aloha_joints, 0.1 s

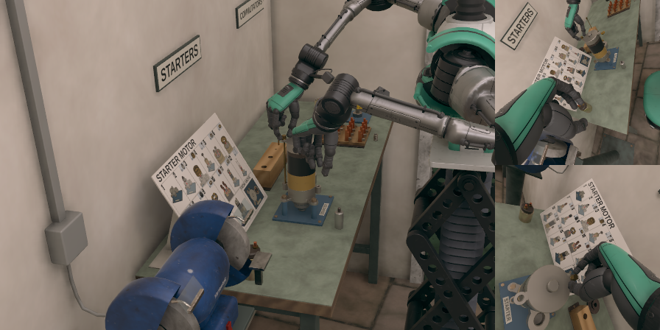R joints 108 34 -119 110 71 -37 43, 455 -5 242, 0 -1 -100, 71 70 -1, 6, tips 15 32 124, 15 62 125, 7 44 72, -10 41 64, -21 39 58. L joints 101 120 -90 130 116 -72 -42, 273 370 344, 0 -1 -100, -64 77 -1, 24, tips 15 -27 124, 23 -67 125, 6 -66 125, -10 -41 66, -21 -39 60. Torso joints 394. Base. Camera 6 1592 956, 30 -85 -44, -95 -31 -5
[1.769, 2.100, -1.569, 2.272, 2.028, -1.254, -0.726, 0.25, 0.015, -0.027, 0.124, 0.023, -0.067, 0.125, 0.006, -0.066, 0.125, -0.010, -0.041, 0.066, -0.021, -0.039, 0.060, 1.882, 0.597, -2.081, 1.917, 1.243, -0.637, 0.743, 0.06, 0.015, 0.032, 0.124, 0.015, 0.062, 0.125, 0.007, 0.044, 0.072, -0.010, 0.041, 0.064, -0.021, 0.039, 0.058, 0.394, 0.000, 0.000, 0.000]

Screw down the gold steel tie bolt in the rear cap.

[1.769, 2.098, -1.569, 2.272, 2.026, -1.253, -0.724, 0.26, 0.015, -0.027, 0.124, 0.023, -0.067, 0.125, 0.006, -0.067, 0.125, -0.010, -0.040, 0.066, -0.021, -0.039, 0.060, 1.836, 0.620, -2.045, 1.824, 1.620, -0.566, 0.123, 0.07, 0.015, 0.032, 0.124, 0.015, 0.061, 0.125, 0.006, 0.044, 0.073, -0.010, 0.041, 0.063, -0.021, 0.039, 0.058, 0.394, 0.000, 0.000, 0.000]
